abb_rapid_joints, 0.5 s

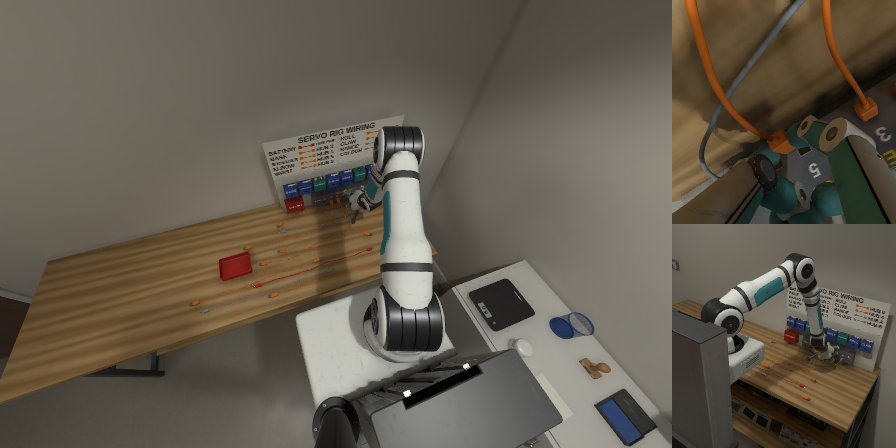R joints 20 61 100 -32 -24 15, 690 -170 54, 65 -1 -76, 76 0 65, 38, tips 0 28 100, 15 -3 147, 16 22 108, -15 20 107, -12 -2 146. Torso joints 875. Camera 11 162 950, 53 -18 -83, -33 -95 0
MoveAbsJ [19.9,61.3,100.2,-32.1,-24.0,14.8], vmax, fine, tool0;
g_MoveTo 37.8;
Set_thumb [0.0,28.2,99.8];
Set_index [15.0,-3.4,146.9];
Set_middle [16.1,21.6,107.9];
Set_ring [-15.3,20.5,107.4];
Set_little [-11.7,-2.4,145.7];
Set_torso [874.8];

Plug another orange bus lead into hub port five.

MoveAbsJ [19.6,64.2,96.3,-33.5,-23.8,16.2], vmax, fine, tool0;
g_MoveTo 38.0;
Set_thumb [0.0,28.2,99.7];
Set_index [6.6,-2.4,142.9];
Set_middle [16.1,21.7,107.9];
Set_ring [-15.4,20.6,107.4];
Set_little [-4.3,-2.1,141.2];
